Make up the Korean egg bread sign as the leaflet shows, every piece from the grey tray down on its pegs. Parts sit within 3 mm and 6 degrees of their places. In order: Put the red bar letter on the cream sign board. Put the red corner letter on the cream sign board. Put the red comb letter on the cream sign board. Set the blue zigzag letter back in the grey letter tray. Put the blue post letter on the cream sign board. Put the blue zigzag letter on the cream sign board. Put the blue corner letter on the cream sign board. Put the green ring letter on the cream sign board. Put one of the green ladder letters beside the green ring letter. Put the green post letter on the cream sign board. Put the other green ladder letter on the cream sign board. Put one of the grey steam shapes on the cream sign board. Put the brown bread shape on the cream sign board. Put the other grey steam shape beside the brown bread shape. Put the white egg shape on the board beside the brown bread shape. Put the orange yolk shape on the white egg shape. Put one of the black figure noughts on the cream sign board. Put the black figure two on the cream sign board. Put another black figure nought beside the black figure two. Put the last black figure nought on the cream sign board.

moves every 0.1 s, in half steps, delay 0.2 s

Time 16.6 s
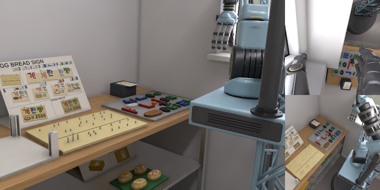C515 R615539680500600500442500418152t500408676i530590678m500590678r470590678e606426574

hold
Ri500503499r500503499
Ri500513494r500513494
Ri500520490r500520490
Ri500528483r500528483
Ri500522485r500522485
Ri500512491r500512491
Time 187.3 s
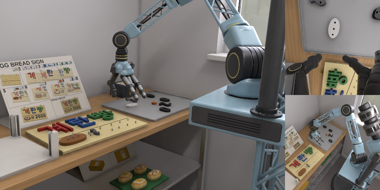C515 R480602642500600500579500439064t500455676i530624657m500542678r470624657e574467626

R540504618
R535506607503498499500
R529514588
R525522569
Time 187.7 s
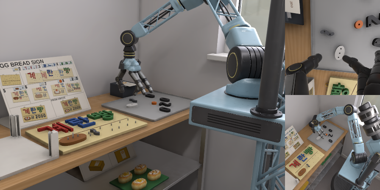C515 R488603666500600499581500441064t500455676i530624657m500542678r470624657e581474632

R516528543e510530521
R507528522e503524517
R499518504
hold
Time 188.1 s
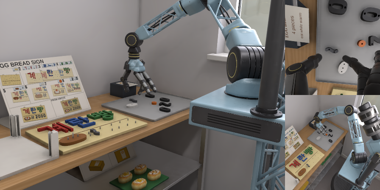C515 R493607679500600500581500441064t500455676i530624657m500542678r470624657e583480637

R499500497500498500500
hold
R500500500
hold
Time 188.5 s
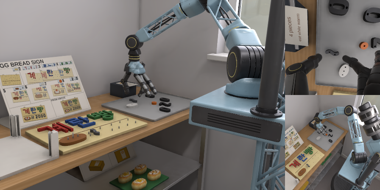C515 R493609679500600500581500442064t500455676i530624657m500542678r470624657e583481637

R498506499t500501500m500499500
R497518501t500504500i500496503m500494500r500496503
R497528501500502500500t500501500i500501500m500499500r500501500
R499534502t500501500
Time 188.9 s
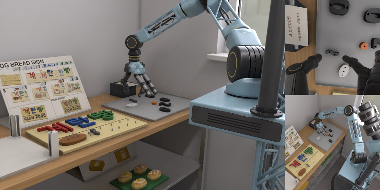C515 R492610679500600500582500442062t500456676i530624658m500541678r470624658e583482637

R500532500
R503528499
R500518500
hold
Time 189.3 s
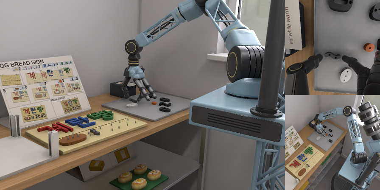C515 R492616679500600500581500441061t500457676i530625657m500541678r470625657e581485639

hold
R500502500498500499500t500501500m500499500
Rt500505500m500496500
hold
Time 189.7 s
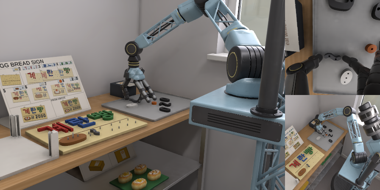C515 R492617679500600500581500441061t500457676i530625657m500541678r470625657e581485639

R501504498499500497500m500496500
Rt500505500m500496500
Rm500496500
R501504498t500505500m500496500
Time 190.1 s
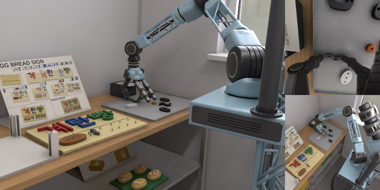C515 R492617679501600500581499441054t500459676i530625657m500537678r470625657e580485639

Rt500501500m500499500
Rt500502500i500496504m500498500r500497503
R501500498i500494505m500497500r500495504
R501486498t500503500r500495504
R501466496i500496503r500496503
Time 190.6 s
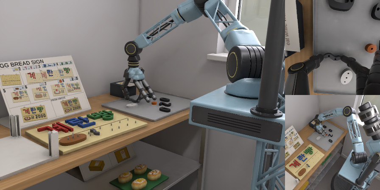C515 R492617679501600500581499441052t500460676i530622659m500536678r470623659e580485639

R495442479i500495504m500496499r500494504
R488434458r500495504
R476446425i500496503
R470466396
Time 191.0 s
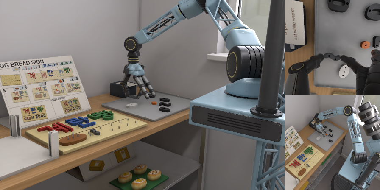C515 R491608675501600500581499441051t500461676i530616664m500535678r470616664e581479636

R464484377500502500500e478456465
R463492372
R464498373
R461500373
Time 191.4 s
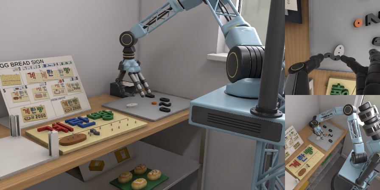C515 R485603653501600500580499440051t500461676i530614666m500535678r470615665e577469628

R461500373497502501500
R464500373
R464500373499502502500
R463500372e451480461
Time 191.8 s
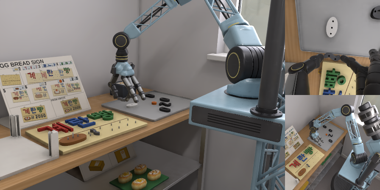C515 R477603627501600500580499439051t500461676i530614666m500535678r470615665e568463620

R463500372e449484462
R464500373e445486460
R463500374500502500500e442486457
R464500373
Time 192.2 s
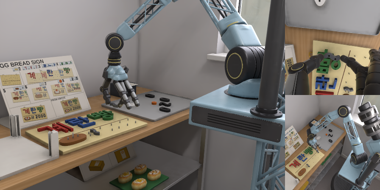C515 R470603602501600500579500439051t500461676i530614666m500535678r470615665e557459612

R461500373
R463500372
R463500372499502502500
R465500376
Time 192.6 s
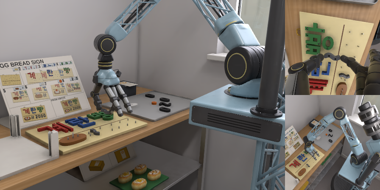C515 R462603576501600501579500438051t500461676i530614666m500535678r470615665e544457602

R466502384
R469508393
R476516412
R482522431500500500500
